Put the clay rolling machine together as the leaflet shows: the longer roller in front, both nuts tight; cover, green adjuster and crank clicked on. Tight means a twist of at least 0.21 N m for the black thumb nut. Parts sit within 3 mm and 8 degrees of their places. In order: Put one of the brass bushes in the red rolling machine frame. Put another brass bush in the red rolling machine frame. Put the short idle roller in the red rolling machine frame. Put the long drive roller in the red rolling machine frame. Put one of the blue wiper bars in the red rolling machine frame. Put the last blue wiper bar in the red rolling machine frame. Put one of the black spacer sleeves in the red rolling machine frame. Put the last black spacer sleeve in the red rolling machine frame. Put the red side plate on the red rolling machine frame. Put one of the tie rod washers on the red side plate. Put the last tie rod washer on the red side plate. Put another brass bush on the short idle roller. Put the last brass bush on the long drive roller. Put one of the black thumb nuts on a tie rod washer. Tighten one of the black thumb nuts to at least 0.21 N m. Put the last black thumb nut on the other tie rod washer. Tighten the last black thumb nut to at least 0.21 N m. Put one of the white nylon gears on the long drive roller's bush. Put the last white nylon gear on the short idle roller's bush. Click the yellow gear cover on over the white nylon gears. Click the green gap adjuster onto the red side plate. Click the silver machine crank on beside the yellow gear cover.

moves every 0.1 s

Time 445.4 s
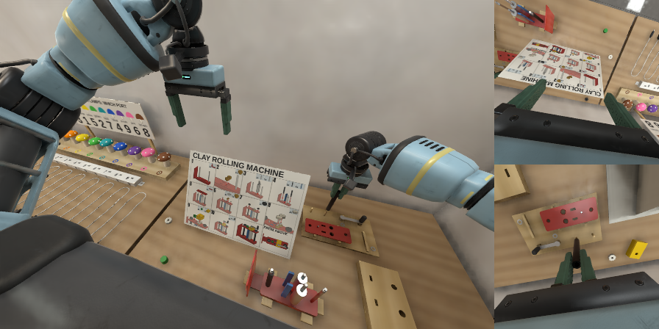C541 R578620341500600500405500530014e607555270 L473550339501600500405501532110e407530319

R480471459
R477474454
R476477451
R475479450499501500500e515486484
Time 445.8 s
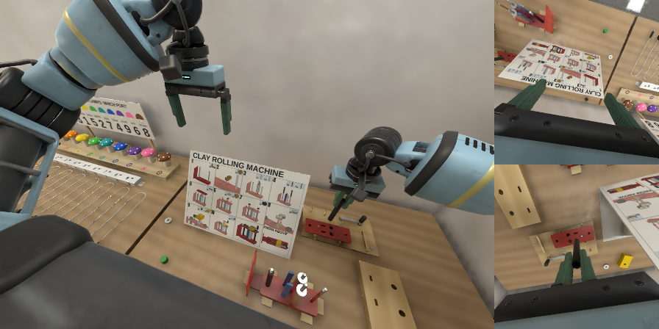C541 R568608322500600501405500530014e617549262 L473550339501600500405501532110e407530319

R474482449e511486487
R474483448
R474484448499500500500
R474486448
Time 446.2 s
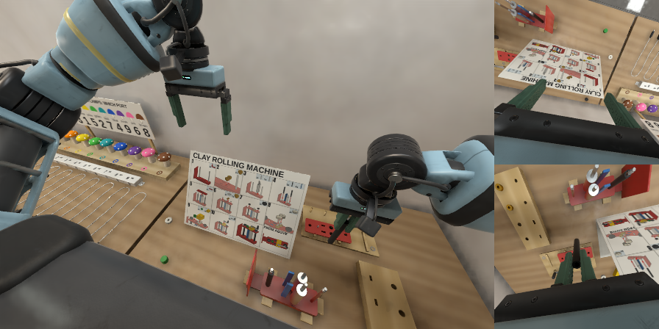C541 R557600299501600501405500531014e621544257 L474550340501600500405501532110e407530319

R475488451
R477491454499501500500e497490503
R481495462e496491504
R486498472
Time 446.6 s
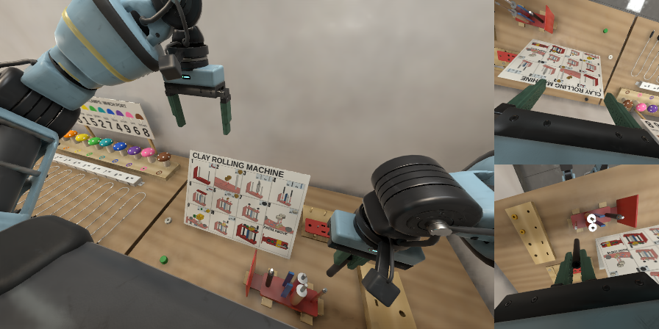C541 R547595279501600501405501532014e621540257 L473550339501600500405500532110e407530319

R491500484
R495504492
R498503497
R499501499
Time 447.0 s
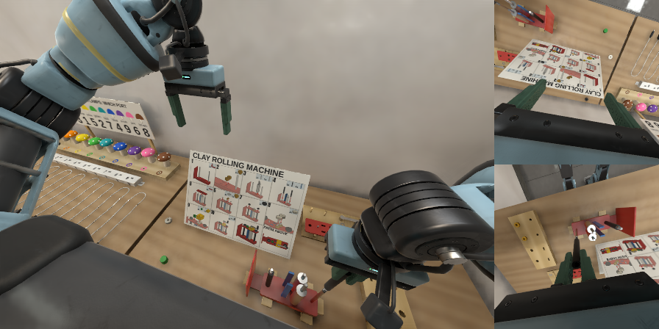C541 R545596275501600500405501532014e619540258 L473550339501600500405500532110e407530319

hold
hold
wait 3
R500501500
R500503499
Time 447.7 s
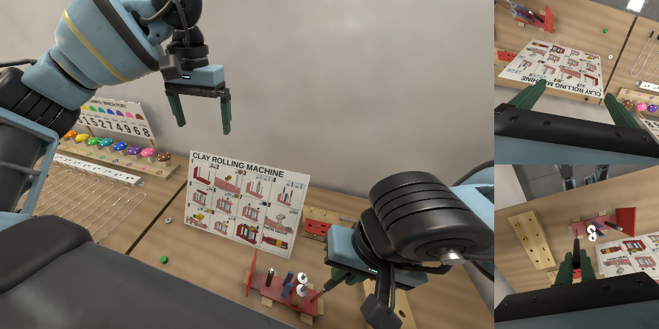C541 R545597275501600500405501532014e619540258 L473550339501600500405500532110e407530319

R500505499
R499505499
R499505499
R500505500
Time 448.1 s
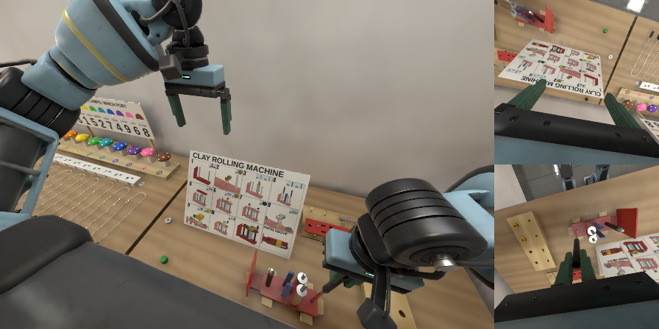C541 R544599274501600500405501532014e619542259 L473550339501600500405500532110e407530319

R500504500
R500504500
R500505500
R500505500
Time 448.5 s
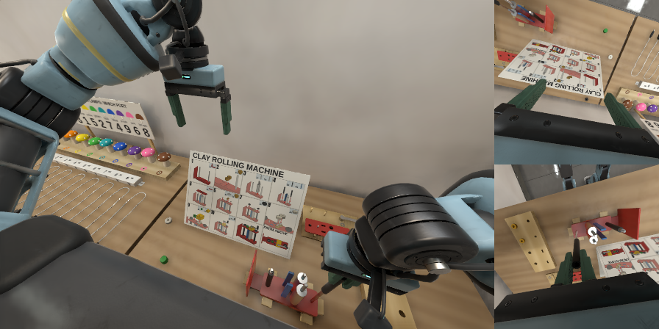C541 R544601274501600500405501532014e619543259 L473550339501600500405500532110e407530319

R500503500
hold
hold
R500510500
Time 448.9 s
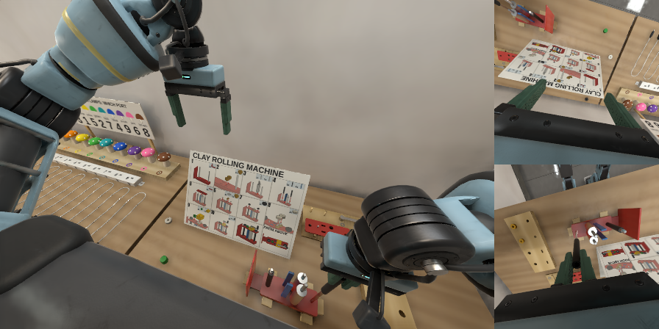C541 R544602274501600500405501532014e619544259 L473550339501600500405500532110e407530319

R500521500
R501527500
R501529501501500500500
R500531501e499516501
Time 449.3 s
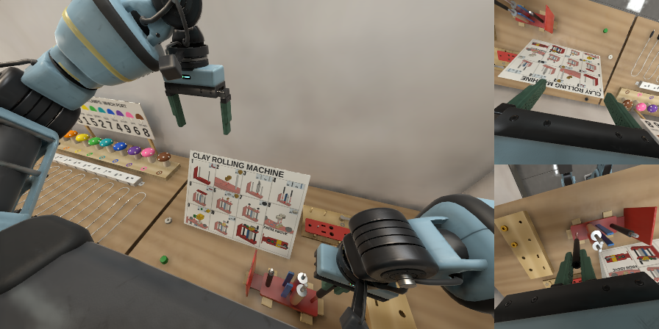C541 R544614274501600501405501532014e619551259 L473550339501600500405500532110e407530319

R500531500e498515501
R501531500
R501530500
R500526500
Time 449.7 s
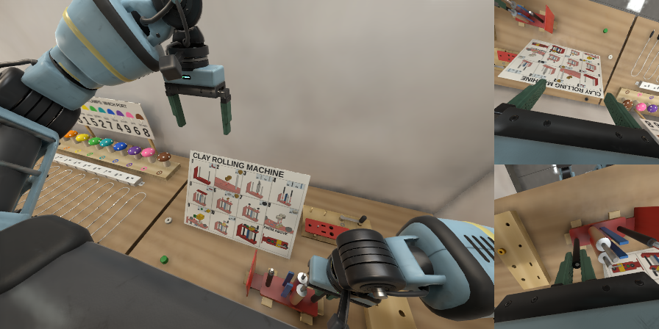C541 R545628274501600501405500531014e619558259 L473550339501600500405500532110e407530319

R500520500
R500511500
hold
hold
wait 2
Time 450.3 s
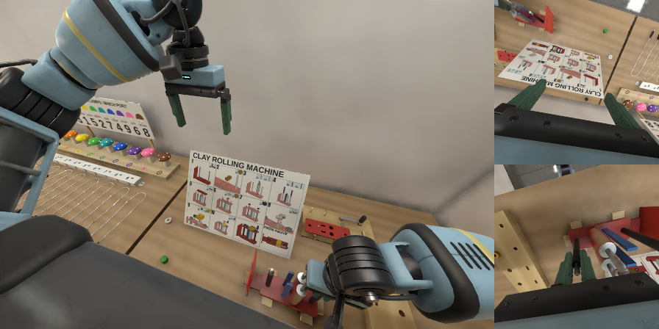C541 R545631274501600501405501531014e618562259 L473550339501600500405500532110e407530319

R501500500500500500510
R501500500500500500509
R500500500
hold
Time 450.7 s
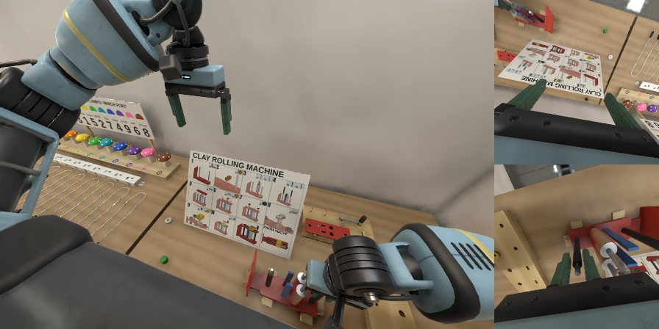C541 R545632274501600501405501531023e618562259 L473550339501600500405500532110e407530319

R500498500
R500490500
R500481500
R500471500
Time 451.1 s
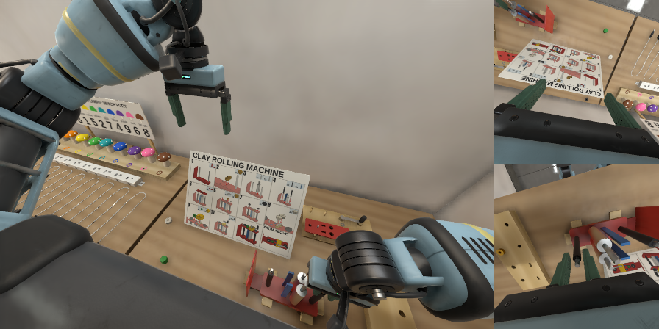C541 R545626274501600501405500531023e619559259 L473550339501600500405500532110e407530319

R500464499
R500463499
R501468501499501500540e501477500
R509480505499507500540
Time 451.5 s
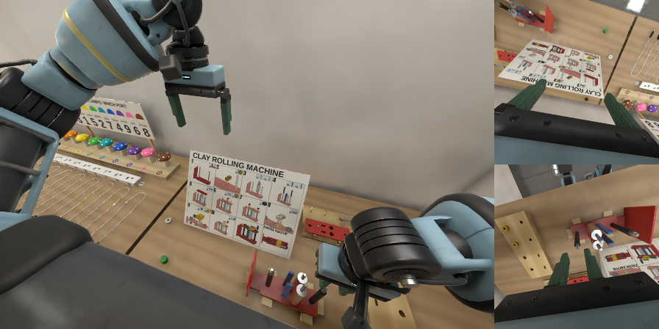C541 R545610275501600501406501533036e620550259 L473550339501600500405500532110e407530319

R519493511500514500540
R530505519500523500533
R537515527500530500500
R538522533500534501500
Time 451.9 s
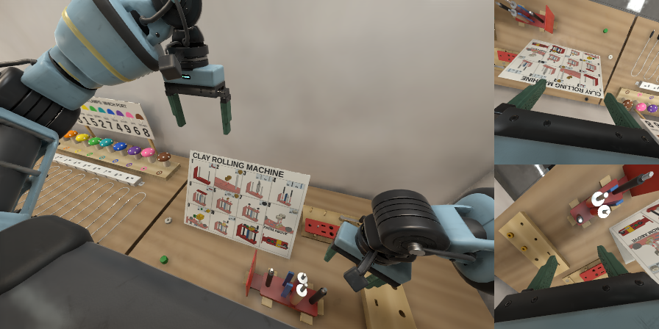C541 R559614284501600500425501566076e626550251 L473550339501600500405500532110e407530319

R535525537500536501500
R531528540500537500500e500512499
R525530543500537500500e494512508
R519531546501536500500
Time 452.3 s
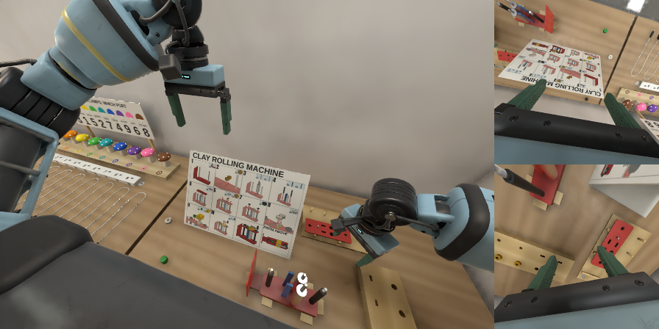C541 R572627302500600499472501596076e627556249 L473550339501600500405500532110e407530319

R514531547501534500500
R508530546501532501500
R504528542501528501500
R501523533500521500500
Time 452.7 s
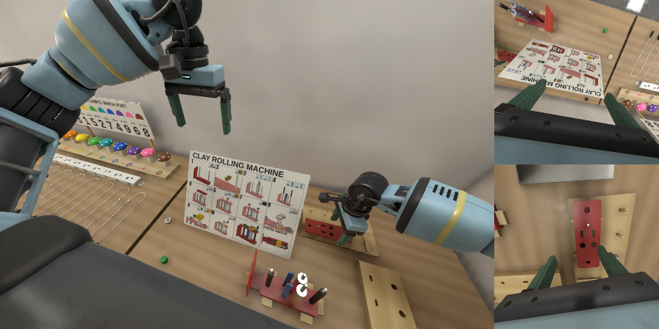C541 R576640321500600499518501598076e618564258 L473550339500600500405500532110e407530319

R498517524500515500500
R497512515501509500500
R498508508501504500500
R499504503
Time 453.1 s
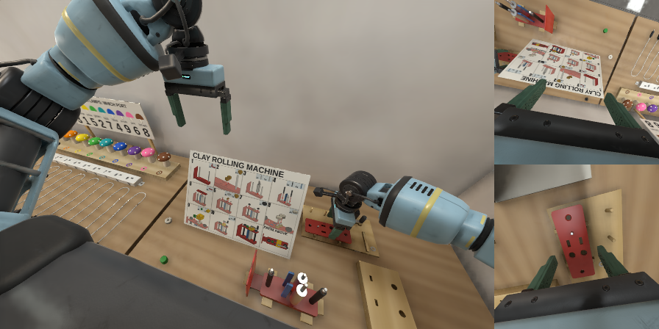C541 R575644326500600499530501596076e613568263 L473550339501600500405500532110e407530319

hold
hold
hold
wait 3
R499509500
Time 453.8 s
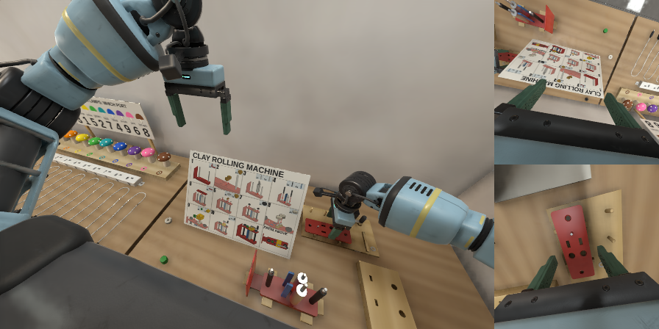C541 R575645327500600500529500596076e613568263 L473550339501600500405500532110e407530319

R498518499501500499500
R498521499
R499518500
R500511500
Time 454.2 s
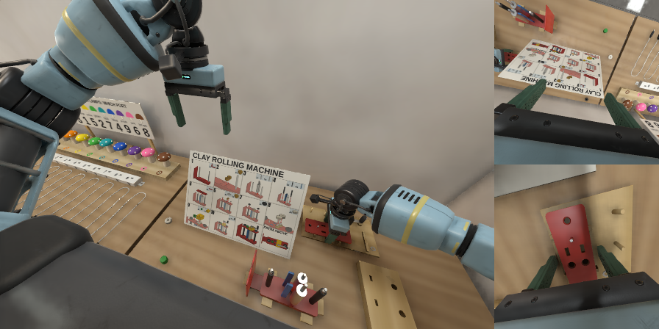C541 R575653326501600500529500596076e611572263 L473550339501600500405500532110e407530319

hold
hold
R500500500500500500471
hold
hold
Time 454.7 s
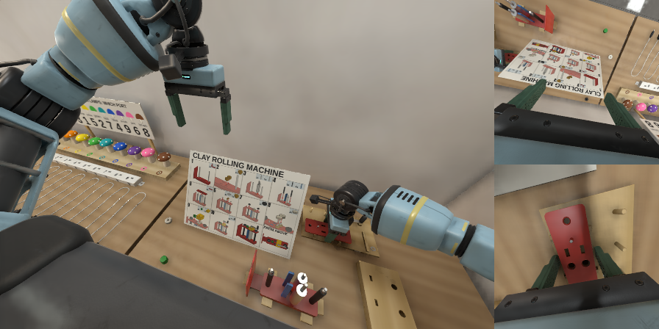C541 R575653326501600500529499596059e611572263 L473550339501600500405500532110e407530319

hold
hold
hold
R500499499
R500490498
